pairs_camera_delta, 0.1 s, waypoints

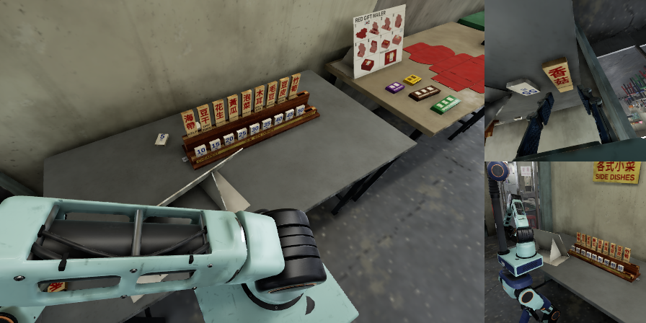R -522 282 553, -35 -15 93, -89 35 -28, 59. Base. Camera 1460, 0 -60 -80

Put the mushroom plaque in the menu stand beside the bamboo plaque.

position x=-3 y=+5 z=+15 rotation rx=+0.0 ry=+0.2 rz=+0.2
